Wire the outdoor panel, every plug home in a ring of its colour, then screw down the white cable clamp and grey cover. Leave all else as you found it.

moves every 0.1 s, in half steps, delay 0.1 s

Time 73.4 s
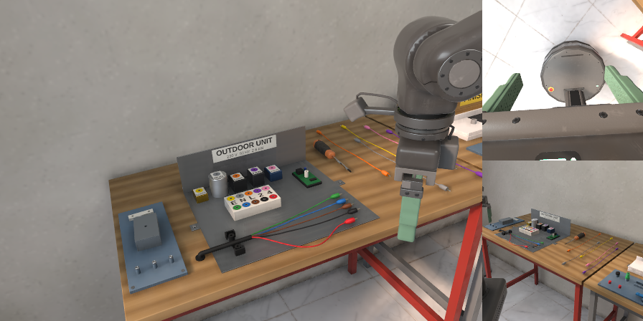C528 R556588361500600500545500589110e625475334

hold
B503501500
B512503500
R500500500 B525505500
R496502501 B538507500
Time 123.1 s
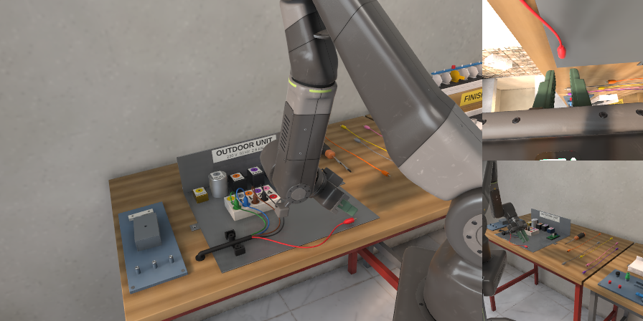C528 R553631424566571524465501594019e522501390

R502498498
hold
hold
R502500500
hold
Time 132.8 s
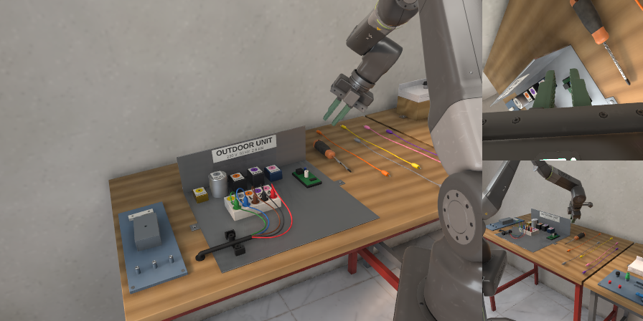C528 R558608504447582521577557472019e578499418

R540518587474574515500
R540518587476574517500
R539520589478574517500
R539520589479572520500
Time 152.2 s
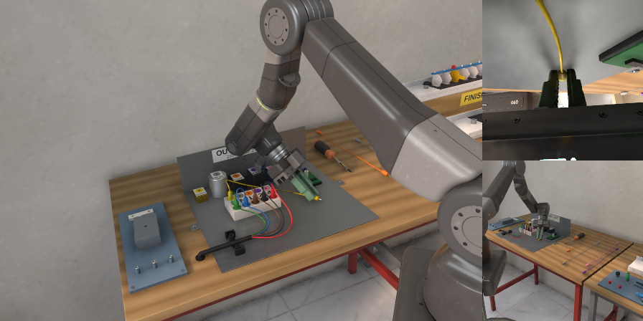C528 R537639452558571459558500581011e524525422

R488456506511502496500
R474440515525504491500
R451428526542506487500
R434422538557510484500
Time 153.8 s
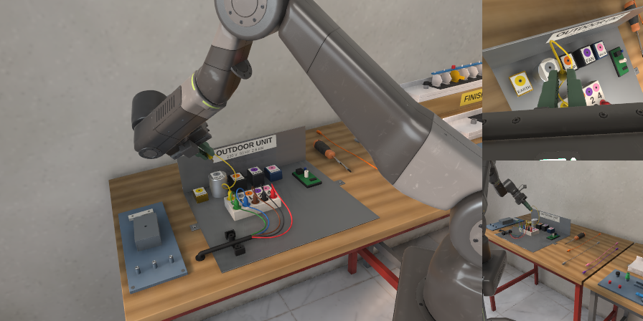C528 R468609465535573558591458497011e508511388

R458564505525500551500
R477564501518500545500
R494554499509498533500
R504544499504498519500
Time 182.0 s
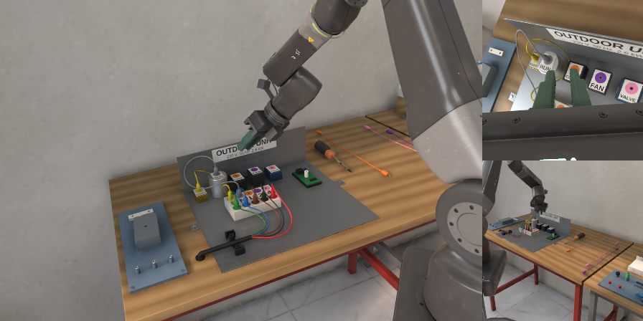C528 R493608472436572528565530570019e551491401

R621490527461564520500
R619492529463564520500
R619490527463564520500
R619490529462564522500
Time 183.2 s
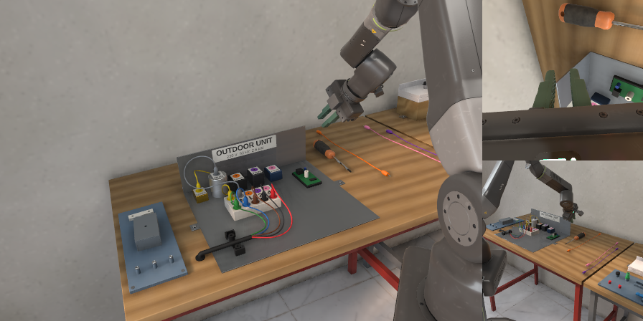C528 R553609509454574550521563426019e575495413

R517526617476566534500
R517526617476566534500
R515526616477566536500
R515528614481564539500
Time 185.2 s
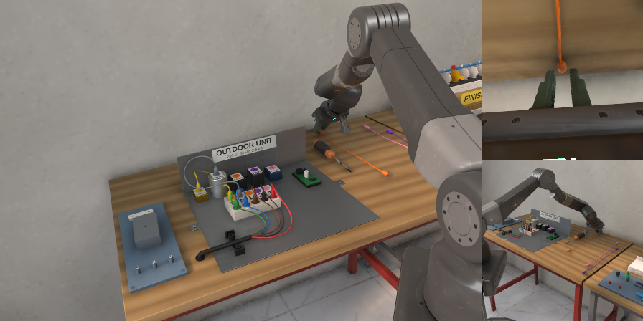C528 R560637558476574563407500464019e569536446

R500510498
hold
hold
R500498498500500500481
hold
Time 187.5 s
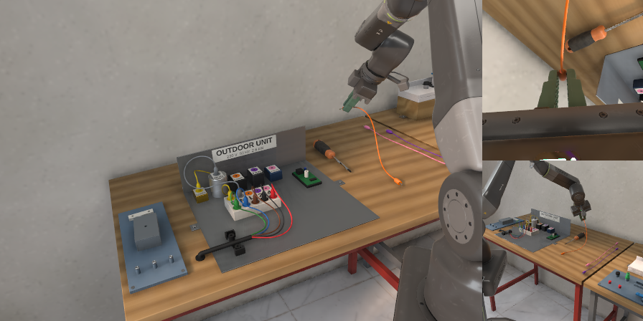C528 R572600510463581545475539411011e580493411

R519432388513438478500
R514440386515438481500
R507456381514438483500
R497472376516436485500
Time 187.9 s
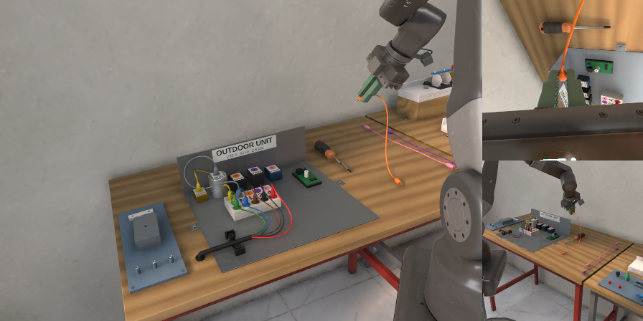C528 R576585486457583536522548415011e583482391

R488484372517436488500
R480490372517436488500
R463496383519438490500
R441500398520438492500
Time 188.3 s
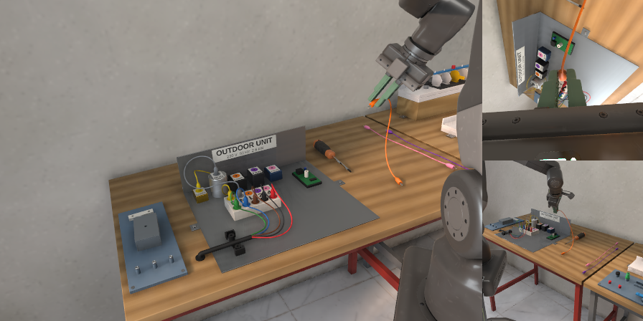C528 R574581459451584526561554442011e582476372

R414504419520436492500
R394506435522436495500
R382508442523438497500
R377510443525438499500
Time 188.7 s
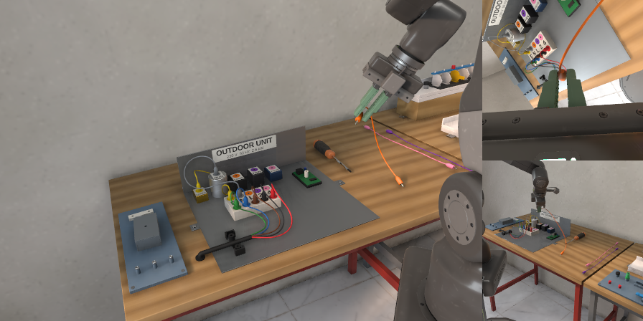C528 R558582441447583515582555485011e580474360

R375510445524438501500
R375510445526438504500
R380510450526440504500
R386516460527440506500
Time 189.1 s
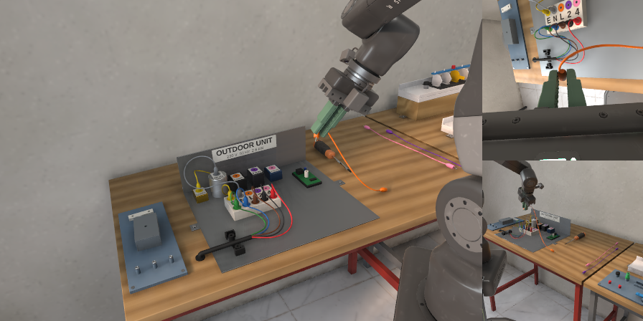C528 R532584430442581505578554533011e577474357

R402528490529440509500
R419542523528440511500
R434556555528442513500
R446564574530444513500
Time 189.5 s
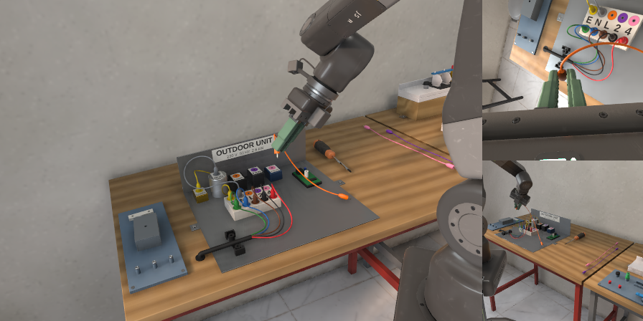C528 R511590427438578495551546573011e569476369

R455568582531444515500
R459568581533444518500
R462568576535446518500
R464568568535448518500
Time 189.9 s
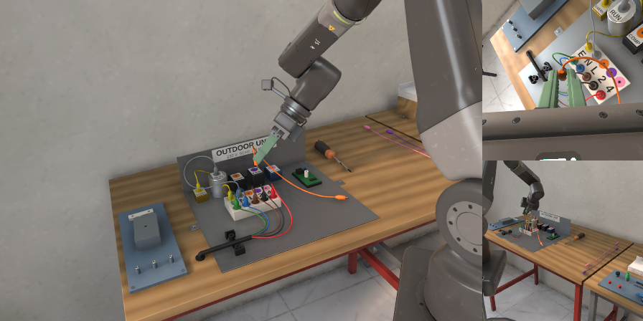C528 R500604443434574484511530595011e556487396

R475566548532450520500
R485564529529456519500
R495554511522470513500
R500542500512482509500
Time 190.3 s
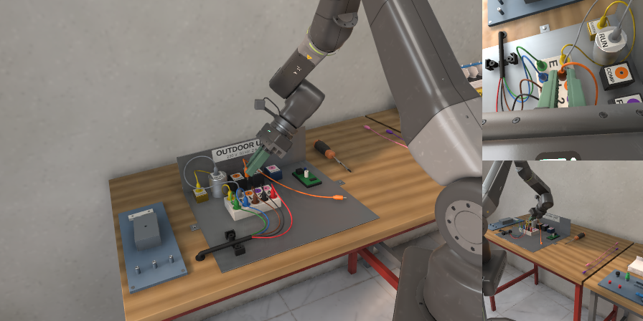C528 R495617454432569477476509597011e549502415

R503528497507490504500
R503516497
R501506496
hold
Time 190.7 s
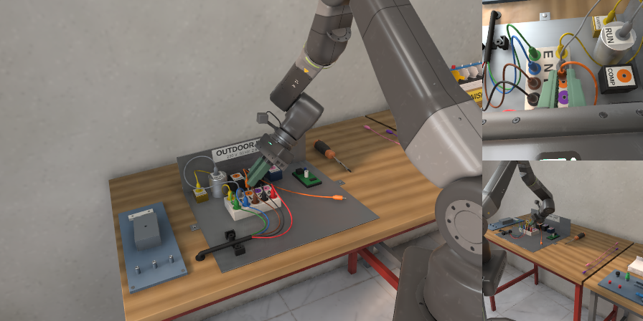C528 R494626455431568474464499593011e548507420

R500498498
hold
R500498498
R500504498
R500508500
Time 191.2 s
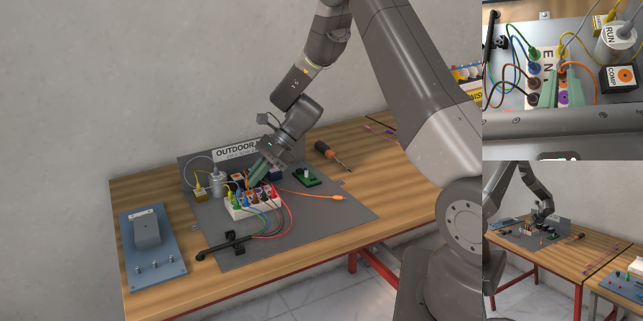C528 R494627455431568474464499593011e548507420

R500510500
R500510498
R501510496
R498510498
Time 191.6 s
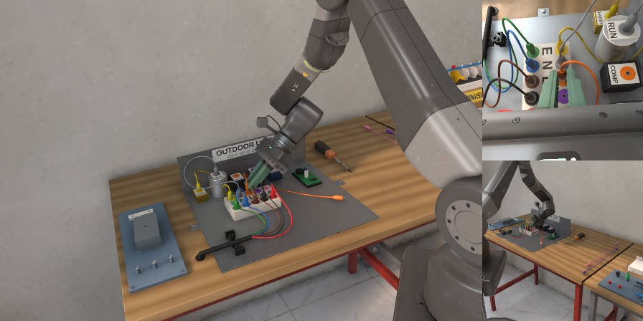C528 R494629455431568474464500593011e547509422

R498512498
R498512498
R498514498
R498518498
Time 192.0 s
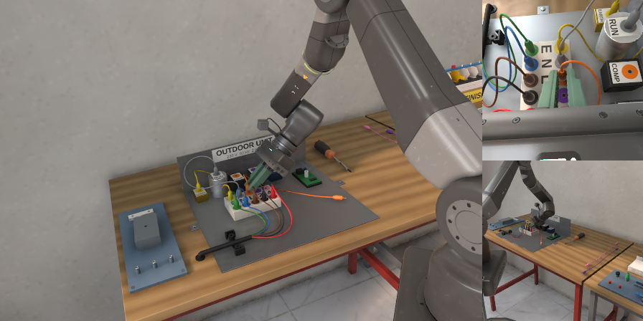C528 R494630455431567474464499593011e547510423

R498516498
hold
hold
R500508498
R500500498501500496510
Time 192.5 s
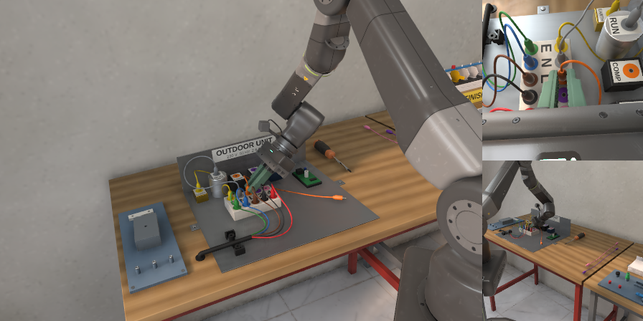C528 R494631455430566474464499593011e547511424

R502498498501500496508
hold
hold
hold
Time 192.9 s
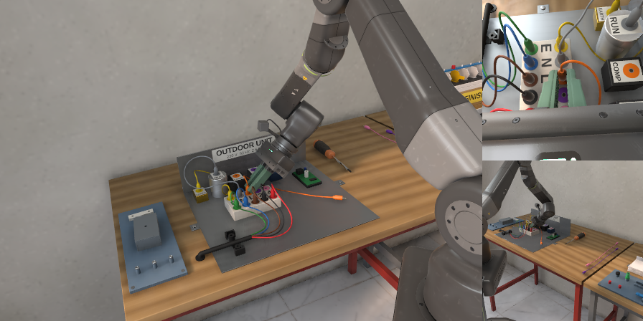C528 R494631455431567474464500593018e547511423

R500498498
R500496498
R506492499
R514484503
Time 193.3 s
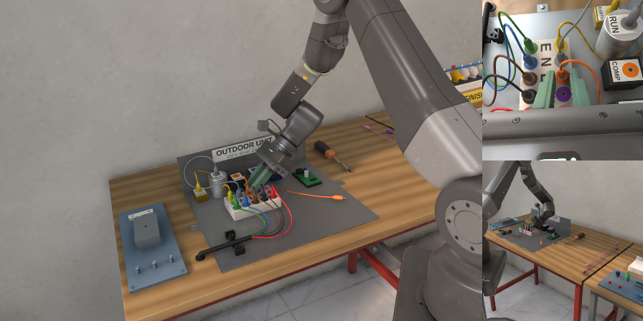C528 R495631455431568474464500593019e547510423

R523468507495500493500
R531452507488500483500
R542440503479500466500
R556438498472500451500
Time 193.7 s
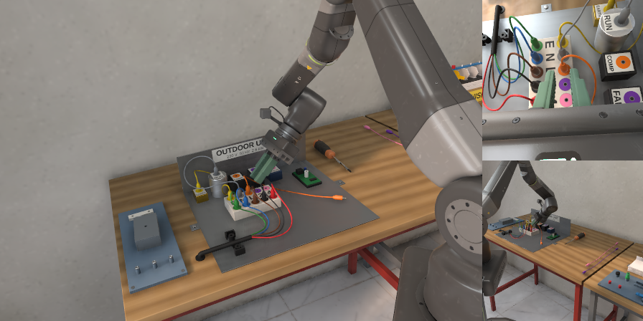C528 R500623457437572469465509593019e549506420

R574448490470502436500
R595462481471504428500
R608476475480508424500
R614486475489508422507
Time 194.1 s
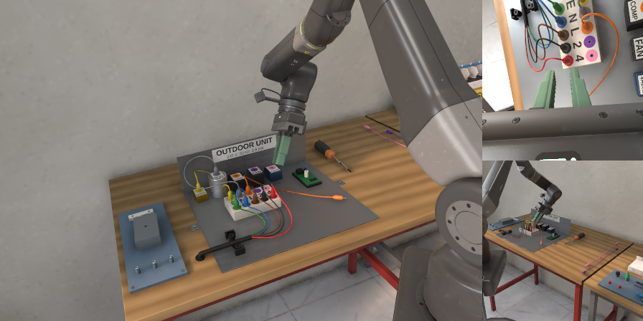C528 R517613455474585454479542589019e549501414

R616500477498508420500
R613516481506510419526
R602530484516510422500
R589540487526508424500
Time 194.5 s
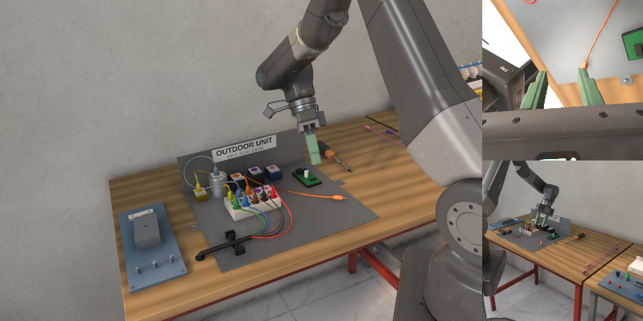C528 R541615451521587455513544589045e547500411

R559548491535504428500
R532550493537502437500
R513544495531502454500
R505530497523500470500
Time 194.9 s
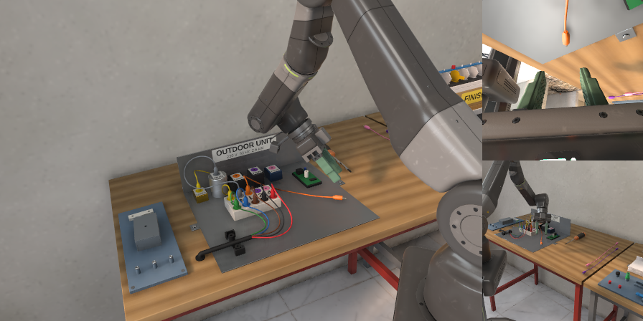C528 R552624449560575472531511595045e537506413

R503514497514498485500
R501504496
hold
hold
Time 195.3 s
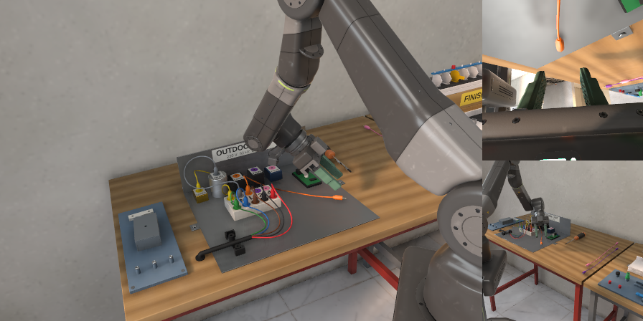C528 R552627449567571479530500595045e531510413

R500512498500500500474
R501524496
R503530497
R503526497
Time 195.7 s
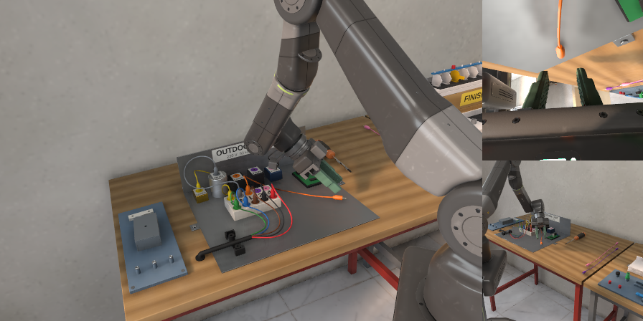C528 R552631449567571479531500595026e530512414

R502518498498500500500
R500510498
R500508498
R500510498
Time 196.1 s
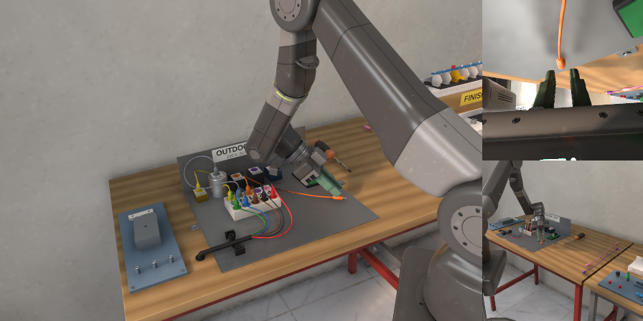C528 R553635449568570478531500595019e529515417

R500514498
R500516498
R500512498
R500508498
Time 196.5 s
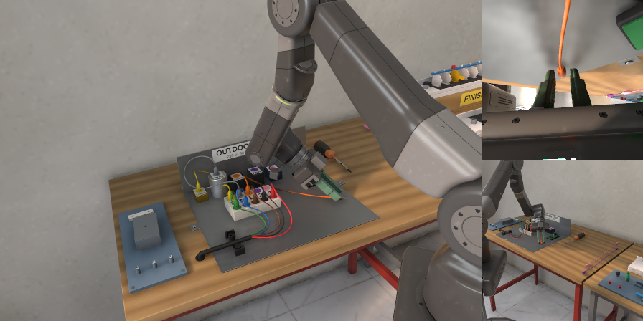C528 R553638449568570478530500595019e528517418

R501504496
hold
hold
R501500496500500502481
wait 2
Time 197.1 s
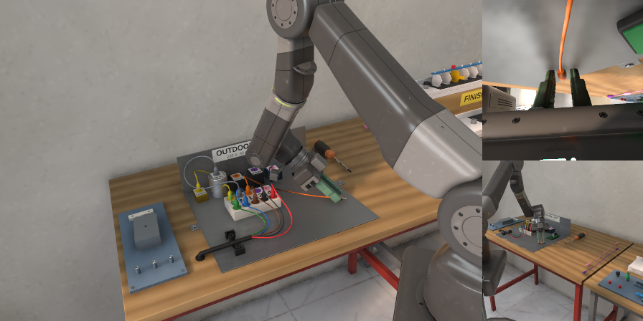C528 R553639449567571478530500595019e527518418

hold
hold
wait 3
R500490498
R498478498
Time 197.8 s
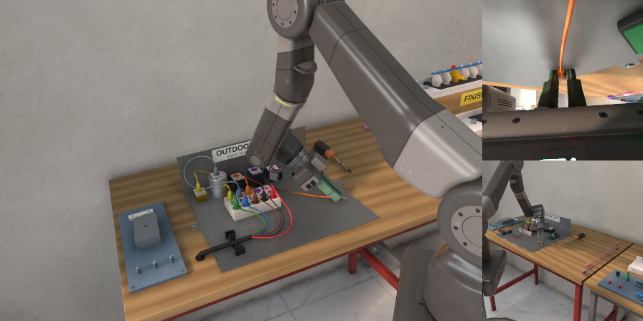C528 R553639449567571478530501595011e528518418

R489454502498502508500
R477434509495502515500
R459416519492504527500
R441408526490506537500
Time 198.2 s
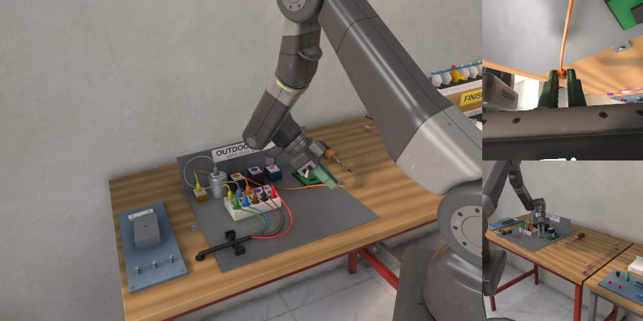C528 R549628451561575475531506595011e531511415

R430404529490506545500
R425404530491506547500
R420410527493504548500
R411422521497504549500
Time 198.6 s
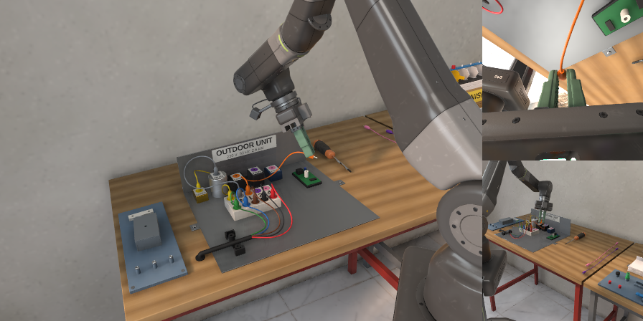C528 R534608458533589468530522593011e540500408

R400438514502504548500
R393448509506506546500
R388454503508506545500
R388458503510506545500
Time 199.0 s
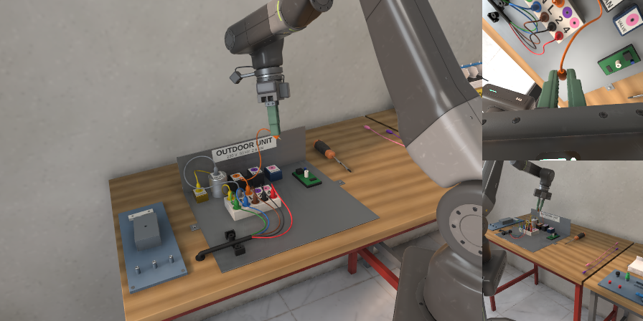C528 R512595461500595469524530592011e544496403

R388462503515506544500
R394470505517508543500
R411496513520510539500
R433528526522510538500
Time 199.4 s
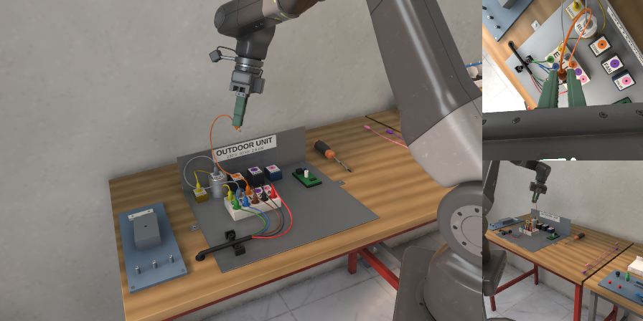C528 R489588463469593480519527595011e544493399

R463564537523512534500
R490588543525514532500
R511598541526514530500
R525596536527516527500
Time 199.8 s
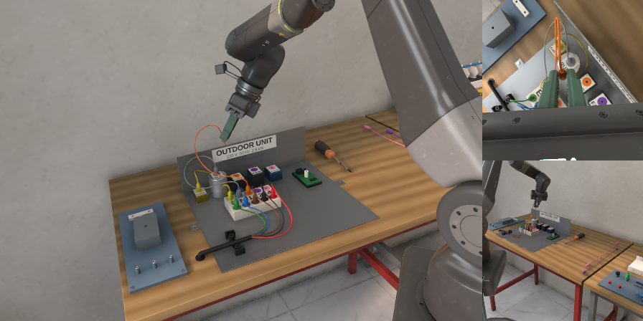C528 R481602471445584499521515596011e544495402

R529588525526516522500
R524576512523514517500
R516560502516512512500
R507546497509508506500
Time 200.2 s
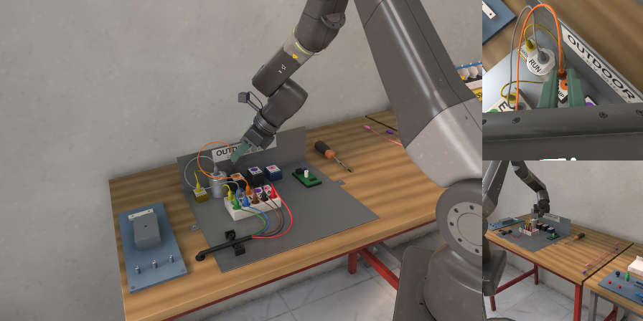C528 R486619476434573519530503595011e545500411

R503528497
R501516496
R500506498
hold
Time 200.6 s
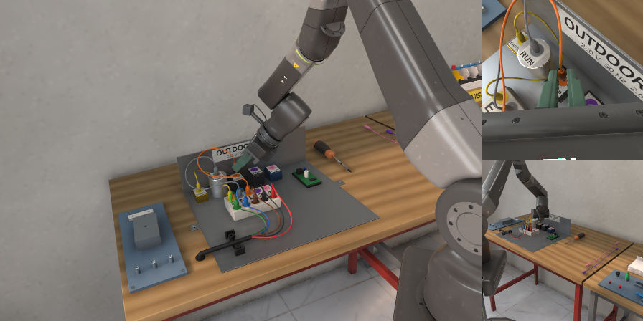C528 R486625476433571522532501595011e544504415

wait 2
R501500496
R501504496
R500508498
R500510498
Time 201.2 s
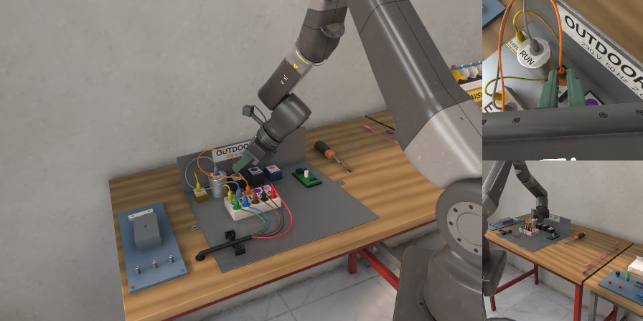C528 R486626476433571522532501595011e544504415

R500510498
R501508496
R500510498
R500514498
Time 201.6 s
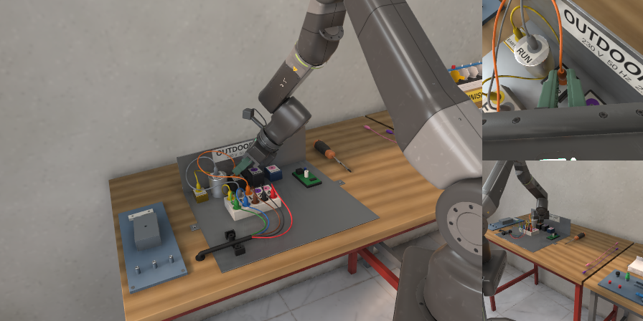C528 R486628476433571522532501595011e544505416

R500514498
R498518498
R498520498
hold
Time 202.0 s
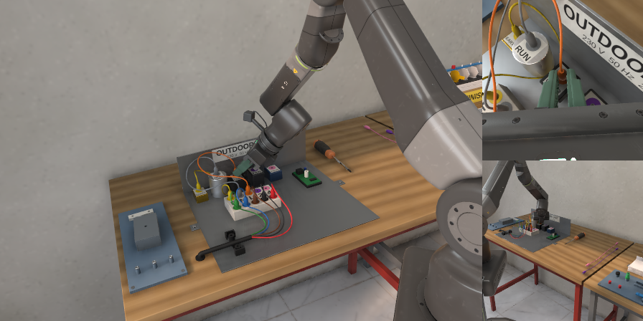C528 R486629476433570522532501595011e544507418

hold
R500508498
R503500497498500498510
R503498497498500498508
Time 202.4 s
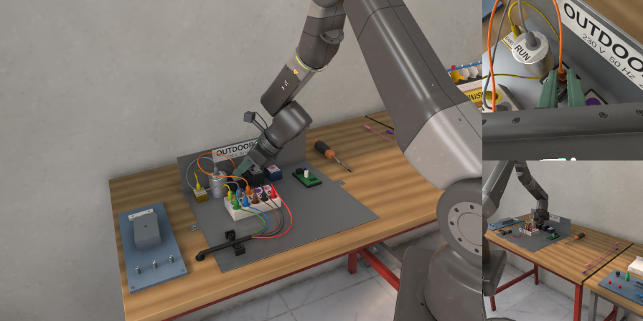C528 R486629476432570523532501595011e544507418

hold
hold
hold
R505492495
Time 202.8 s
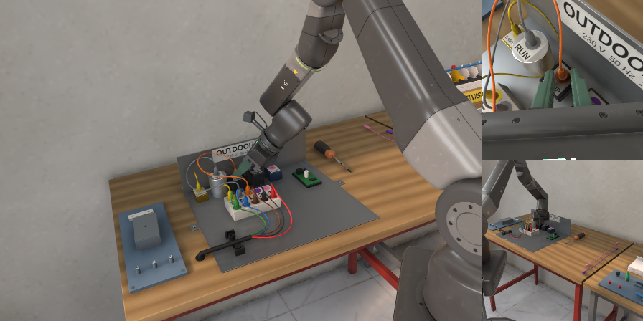C528 R487630476433571522532501595020e544507417

R514482493
R523466491498506502500
R531452491491516504500
R543440491480530508500
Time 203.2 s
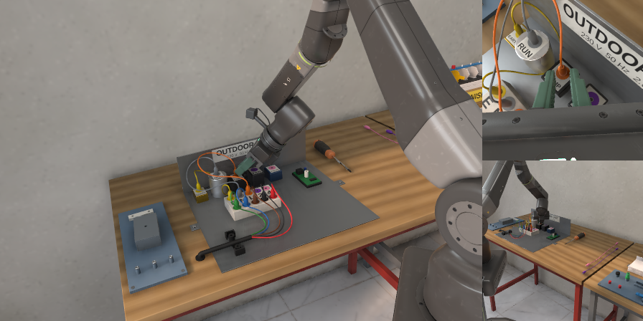C528 R489626475433571523534502594019e546504415

R556436498471542512500
R578444508464552514500
R599458516461558518500
R612468521461562520500
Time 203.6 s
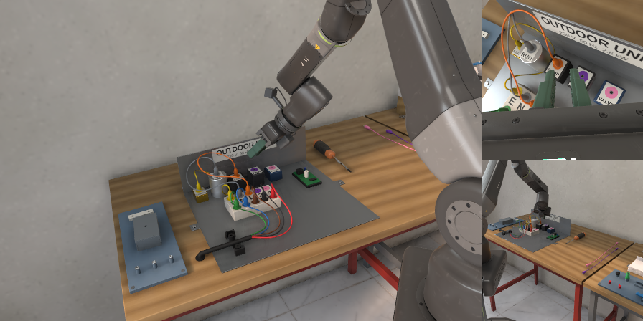C528 R501614475435571528558523578019e555494407

R619474525460562522500
R621476526460562522500
R621476526460562522500
R619480529462562524500
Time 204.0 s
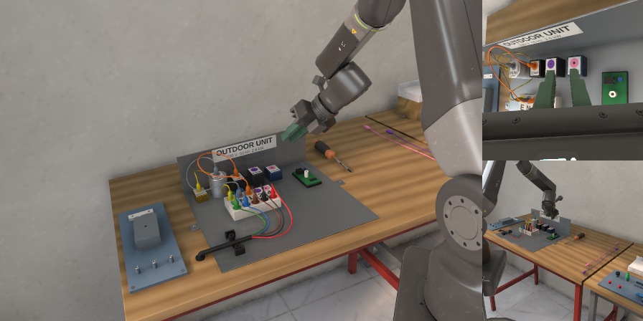C528 R526608481439570536579551534019e568490404

R615484534464562525500
R610496548466562525500
R603506560465562527500
R599516572465562529500
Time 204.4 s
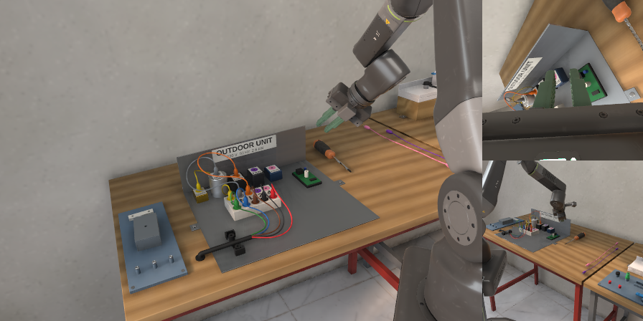C528 R551605489444570544571568482019e578489405

R595522577467562529500
R593524579469562530500
R593522579470562532500
R592522580470564532500
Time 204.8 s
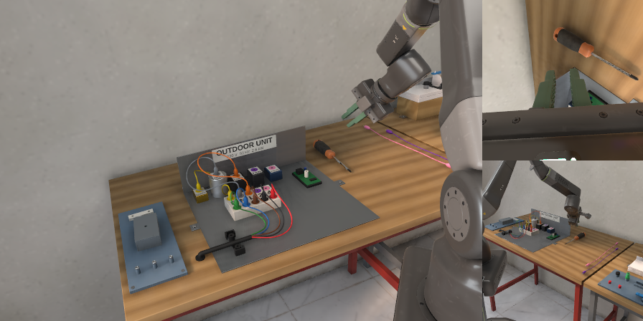C528 R570609503449571549542570442019e587496415

R594524581472564533500
R593522579474564535500
R593522579474564535500
R592522580476564535500
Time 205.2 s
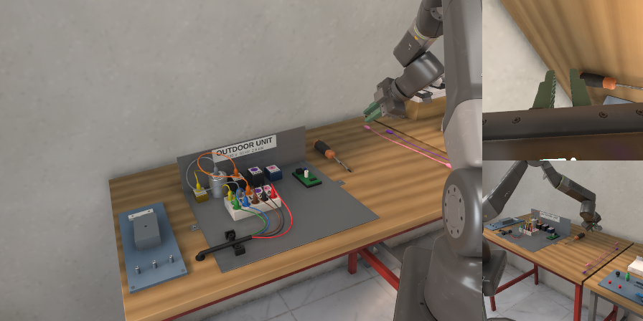C528 R593614523457571556486556419019e595507425

R591524578477564536500
R582528572479564538500
R570532561479562538500
R548540542481560537500
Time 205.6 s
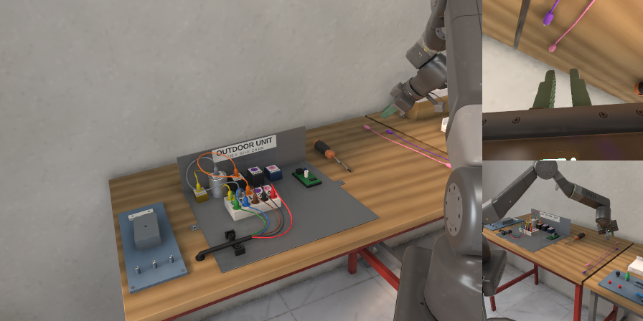C528 R612620539465571561437531429019e603520435

R526546522484556533500
R506540510490544526500
R500528502494528517500
R498514498496514507500
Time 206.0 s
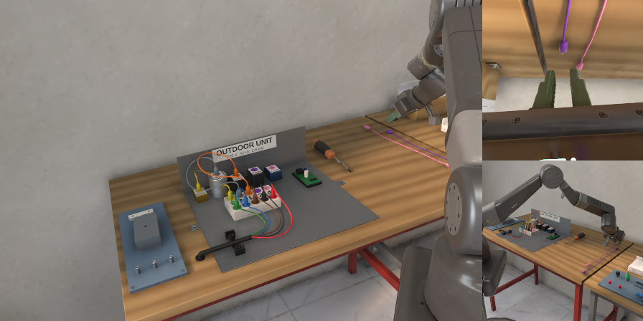C528 R620629546473571565410504458019e605529440

hold
R498498498500500500500
hold
R498500500
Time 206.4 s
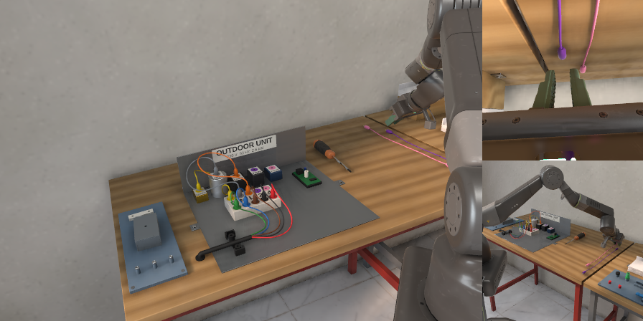C528 R620631545474571565407500463019e605529440

R496516499502500500500
R496530501502502500500
R498534500
R498526500
